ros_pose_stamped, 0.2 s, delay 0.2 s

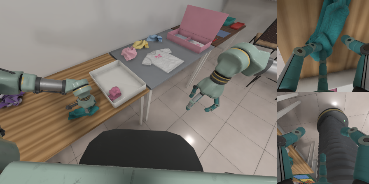R 377 -258 1000, -10 14 -98, -99 -6 10, 89, tips 0 -53 147, 46 26 146, -46 26 147. L 424 344 824, 7 23 -97, 30 92 24, 35, tips 0 54 147, 10 -5 146, -10 -6 146. Base. Head 3 52. Camera 101 4 1426, 62 3 -79, 5 -100 0
right_pose: {position: {x: 0.3768, y: -0.2584, z: 0.9998}, orientation: {x: -0.721, y: 0.687, z: 0.087, w: 0.015}}
right_gripper: {position: 0.0895}
right_thumb: {thumb_x: 0.0000, thumb_y: -0.0528, thumb_z: 0.1468}
right_index: {index_x: 0.0456, index_y: 0.0264, index_z: 0.1464}
right_middle: {middle_x: -0.0457, middle_y: 0.0263, middle_z: 0.1468}
left_pose: {position: {x: 0.4241, y: 0.3436, z: 0.8244}, orientation: {x: 0.157, y: 0.980, z: 0.119, w: 0.019}}
left_gripper: {position: 0.0350}
left_thumb: {thumb_x: 0.0000, thumb_y: 0.0541, thumb_z: 0.1466}
left_index: {index_x: 0.0097, index_y: -0.0055, index_z: 0.1463}
left_middle: {middle_x: -0.0098, middle_y: -0.0056, middle_z: 0.1464}
base: {forward: 0.0000, left: 0.0000, turn_left: 0.000}
head: {pan: 0.049, tilt: 0.900}

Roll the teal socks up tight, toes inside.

right_pose: {position: {x: 0.3769, y: -0.2584, z: 0.9997}, orientation: {x: -0.721, y: 0.687, z: 0.087, w: 0.015}}
right_gripper: {position: 0.0900}
right_thumb: {thumb_x: 0.0000, thumb_y: -0.0531, thumb_z: 0.1468}
right_index: {index_x: 0.0456, index_y: 0.0269, index_z: 0.1462}
right_middle: {middle_x: -0.0458, middle_y: 0.0269, middle_z: 0.1467}
left_pose: {position: {x: 0.4216, y: 0.3376, z: 0.8308}, orientation: {x: 0.170, y: 0.979, z: 0.107, w: 0.018}}
left_gripper: {position: 0.0357}
left_thumb: {thumb_x: 0.0000, thumb_y: 0.0546, thumb_z: 0.1464}
left_index: {index_x: 0.0097, index_y: -0.0060, index_z: 0.1466}
left_middle: {middle_x: -0.0103, middle_y: -0.0057, middle_z: 0.1466}
base: {forward: 0.0001, left: 0.0000, turn_left: 0.000}
